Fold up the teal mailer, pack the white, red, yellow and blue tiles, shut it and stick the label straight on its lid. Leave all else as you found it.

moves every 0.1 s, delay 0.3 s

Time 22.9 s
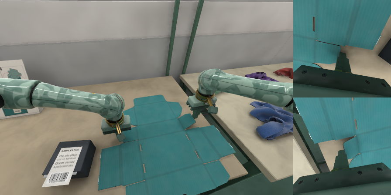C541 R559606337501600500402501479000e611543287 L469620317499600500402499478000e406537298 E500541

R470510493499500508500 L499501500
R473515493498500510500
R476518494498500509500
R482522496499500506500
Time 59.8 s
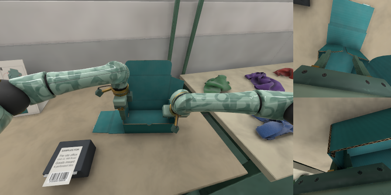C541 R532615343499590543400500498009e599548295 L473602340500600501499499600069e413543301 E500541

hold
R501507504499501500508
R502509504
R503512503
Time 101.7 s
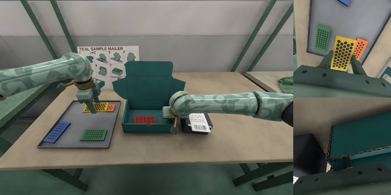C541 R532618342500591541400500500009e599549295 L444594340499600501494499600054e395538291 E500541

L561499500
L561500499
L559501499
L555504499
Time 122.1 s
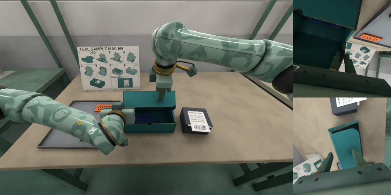C541 R514571338500597525499525403058e582527301 L475584334499545589400501498016e407544298 E500541

L461496517471513490500
L468495524470512490512
L480496534470507491500
L491497542469503492513
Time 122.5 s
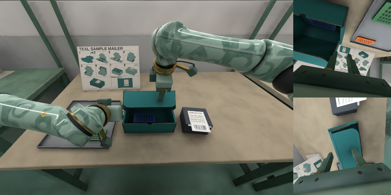C541 R514572338500597525499525403058e583527300 L464581332513567573401509509030e384540281 E500541

L499499545469502494500
L507500542472502495511
L519503535477502496500
L530508527483501497510
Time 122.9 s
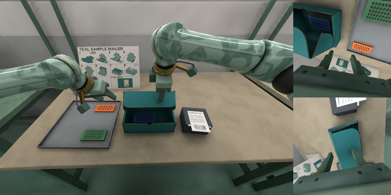C541 R514572338500597525500525403058e582527301 L457580347528589536404527510055e388535285 E500541

L542513518489500499500
L549515512493500501509
L552516509495500501500
R501502500502500500500 L552518509496500500505
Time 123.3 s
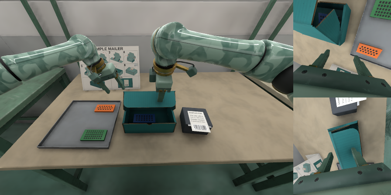C541 R514572338500597525499525403058e582527301 L466582361535593506406535503076e410536299 E500541

R501505497504500500500 L548524507497500501500
R502507493506499500497 L544531504498500501500
R502509492508499499497 L541536501
R501510492509500499500 L534536499
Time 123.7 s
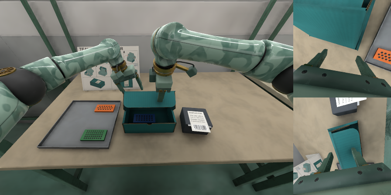C541 R514572338499596526500526404058e583527300 L488590365535594498406535501090e434540305 E500541

R501510494508501500500 L520528498
R501509495507501500500 L508519496
R501510496506500500500 L502510493
R500511497505500499497 L501504491e485498502
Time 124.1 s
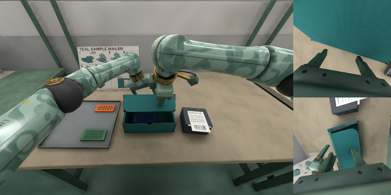C541 R514575334499593537500537407055e586529300 L503604365535594496406535500090e450547305 E500541

R501512501 L501502492
R501513504
R501514505502500500500
R501513503503500500495
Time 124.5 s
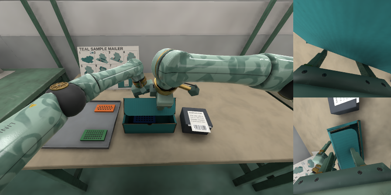C541 R514579332500590543500543410052e587531300 L505607363534594497406534500090e445548305 E500541

R501512502504500500500
R501511502506501500500
R501511501507501500497
R501512499507501499500
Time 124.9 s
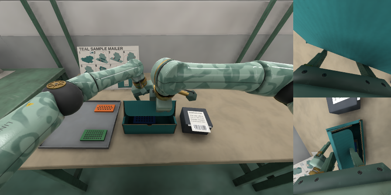C541 R514584333499589545500545411048e587535300 L505607363534594497406534500090e445548305 E500541

R501514498507500499500
R501514497507500500500
R501514497507500500500
R501514496
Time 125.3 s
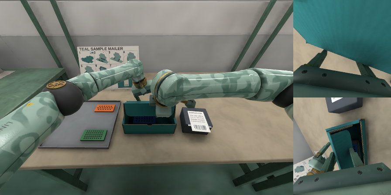C541 R514588333500584554500554416047e587538300 L505607363534594497406534500090e445548305 E500541

R501512494497500500500
R501510493489501500500
R501509490481501500500
R501510488478500500511
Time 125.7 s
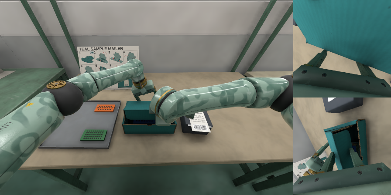C541 R514593331500580560501560420047e587541300 L505607363534594497406534500090e445548305 E500541

R500511487478500500500
R500512489482500500510
R500513493490500500500
R500513496
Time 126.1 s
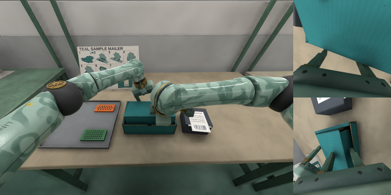C541 R514596327500593538501538407058e587541300 L505607362534594497406534500090e445548305 E500541

R500511498
R500509498
R500508499
R500506499
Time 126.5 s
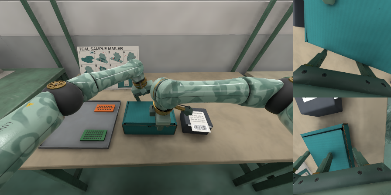C541 R514601324500596526501526404063e586544300 L505607362534594497406534500090e445548305 E500541

R500504499
hold
hold
R500489498 L499484502
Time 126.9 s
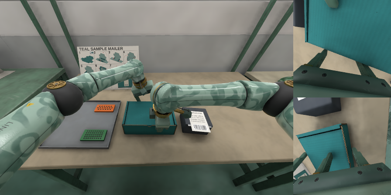C541 R514604324500596527501527404063e586545301 L505607362534594497406534500090e445548305 E500541

R501475498500500500493e502486500 L496467503500499501492
R503464502507499500500 L487456502501498505500
R505464506515497500493 L476457499502498509488
R503474510520493502500 L462465496501497509500
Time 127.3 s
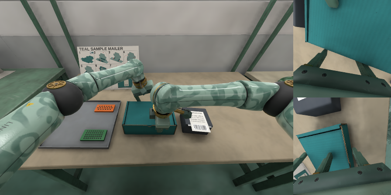C541 R514601324500596527501527404062e587542300 L504603363534594497406534500090e445544305 E500541

R501487513523490505494 L451478492498495507492
R500494515524488507500 L443488490497494506500e455484494
R500495515524487508493 L439493489496494505492
R500495515524487508500 L437494487496494505500
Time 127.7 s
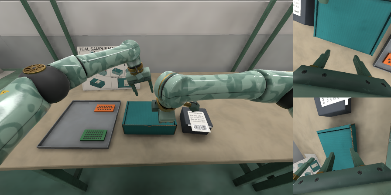C541 R516589327495588547506547412043e592540298 L492587362524597500403524497065e433534305 E500541

R500496514523488507500 L437495487495494505492
R500497508515493504500 L437495488495494505500
R500499502506497502500 L438495488496494504491
L437495488496494504500
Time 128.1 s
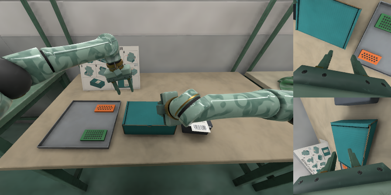C541 R515587334475566571513575435036e603552292 L467584358517598497402517487049e414530300 E500541

L437495487496494505492
L437495488496494505500
L437495488495494505492
L437495487495494505500
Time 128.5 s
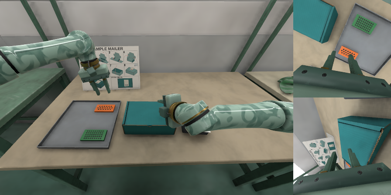C541 R515587335470558575514581443036e605553290 L442582353512599493403510478032e399528293 E500541

L442495488496495505500
L462497492498497503500
hold
L498500499
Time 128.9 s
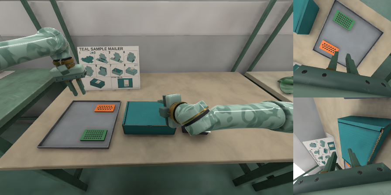C541 R515587335470558575514581443036e605554290 L416580348506599488405502469024e389527285 E500541

hold
B500500499
B496499491
B490499475
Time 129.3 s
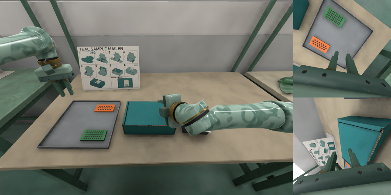C541 R515587335470558575514581443036e605553290 L409579347505599487405501467024e388527284 E500541

B483498458
B478497445
B475497436
B473498432
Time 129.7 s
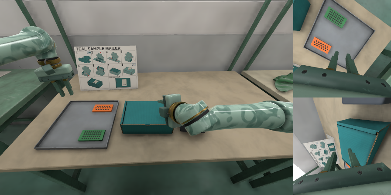C541 R515587335470559575514581443036e607553287 L409579347505599487405501467024e390527285 E500541

B474498434
B477498442
B481498454
B488498470
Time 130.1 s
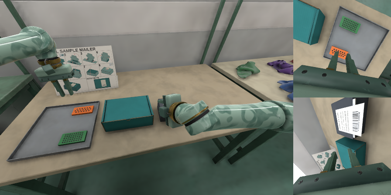C541 R515587335470558575514581443036e607553286 L409579347505599487405500467024e390527285 E500541

B495499487
hold
hold
hold
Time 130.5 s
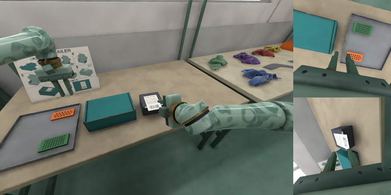C541 R515586335470558575514581443036e604554291 L409579347505599487405500467024e388528285 E500541

hold
hold
R499501501501500500497
R496510505503500501500
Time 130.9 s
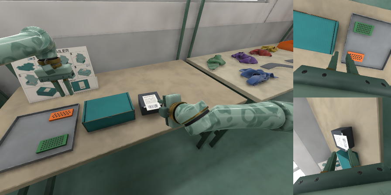C541 R515587335470558575514581443036e605554290 L409579347505599487405500467024e388527284 E500541

R494520509506500501497
R492525511507499501500
R491525512508499501500
R492522514507500501500
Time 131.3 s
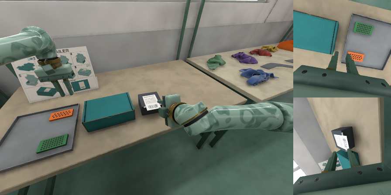C541 R514590337469556577513583445030e603558290 L409579347505599487405500467024e388527284 E500541

R493517515504500501500
R494512517502500501500
R495508518
R497502511
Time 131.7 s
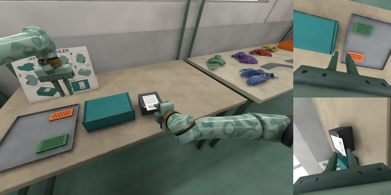C541 R511599342468548582512588454030e600565290 L409579347505599487405500467024e388527284 E500541

R499498504
R500497500
R500498499
hold
